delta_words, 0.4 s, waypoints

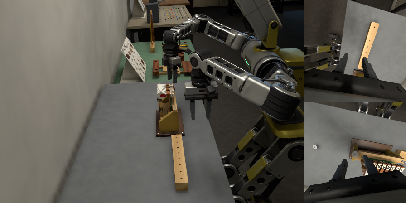R 67 550 1381, 0 100 0, 39 0 -92, 48. L 142 522 945, 0 100 -1, -100 0 1, 42. Base. Camera 1522, -3 43 90, 100 6 0

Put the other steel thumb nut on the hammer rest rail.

R left 3 up 14 away 17 ccw 7 L away 1 tipaway 0 B501500500
